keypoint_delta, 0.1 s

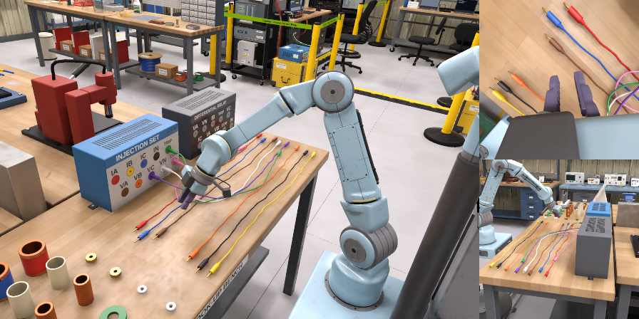R -117 625 821, -48 86 -20, -40 -1 92, 22. Camera 1596, 3 50 87, 100 -6 0

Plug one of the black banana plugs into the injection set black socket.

R517500462525502480508502469
